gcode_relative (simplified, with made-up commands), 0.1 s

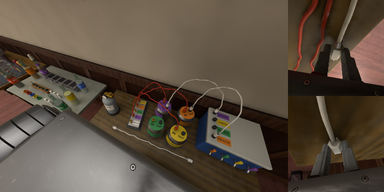R 189 -501 745, 32 -53 -79, 87 49 2, 21. L 97 141 747, -10 38 -92, -96 -27 -1, 21. Base. Camera 117 35 1610, 56 30 -77, 47 -88 0

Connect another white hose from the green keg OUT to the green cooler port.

T1 G91 G1 X7.0 Y3.2 Z11.6 A3.4 B-0.5 C-0.8 S0.1
T2 G91 G1 X11.6 Y-5.2 Z16.7 A-2.8 B-2.2 C1.0 S0.1
